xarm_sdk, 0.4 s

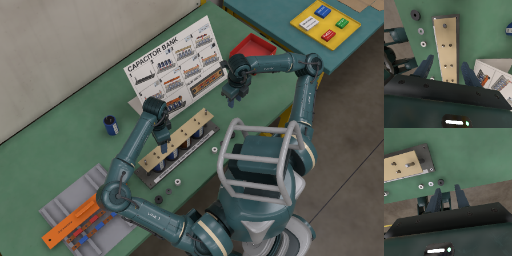R 335 -227 171, -1 -1 -100, 2 -100 1, 33. L 402 93 168, -1 2 -100, 96 -29 -1, 68. Base. Camera -191 476 1394, 39 -35 -85, -69 -72 -1
right.set_servo_cartesian([334.6, -227.4, 170.9, 179.5, 0.4, 1.4])
right.set_gripper_position(253)
left.set_servo_cartesian([402.2, 92.8, 167.6, -179.3, -1.3, 73.0])
left.set_gripper_position(525)
base.move(0.0, 0.0, 0.0)

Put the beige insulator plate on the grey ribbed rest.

right.set_servo_cartesian([334.6, -227.5, 170.9, 179.5, 0.4, 1.4])
left.set_servo_cartesian([402.7, 15.7, 153.6, -179.9, -0.9, 89.9])
base.move(-0.2, -0.2, 0.0)
